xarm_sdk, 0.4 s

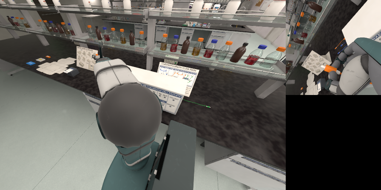R 487 -322 1333, 99 -14 5, -9 -82 -56, 0, tips 16 37 105, 18 58 107, 6 45 62. Base. Head -66 46. Camera -27 99 1595, 29 -64 -72, -91 -41 0
arm.set_servo_cartesian([486.5, -321.5, 1333.1, -84.9, -55.7, -102.2])
arm.set_gripper_position(0)
arm.move_thumb(16.0, 36.9, 105.4)
arm.move_index(18.3, 58.3, 107.3)
arm.move_middle(6.3, 44.8, 62.4)
base.move(0.0, 0.0, 0.0)
head.move(-65.8, 45.7)

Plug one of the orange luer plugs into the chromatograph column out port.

arm.set_servo_cartesian([489.8, -318.8, 1333.1, -84.8, -55.6, -101.7])
arm.move_thumb(16.1, 42.9, 102.4)
arm.move_index(19.6, 51.4, 103.5)
arm.move_middle(6.3, 45.8, 61.4)
head.move(-65.7, 45.7)
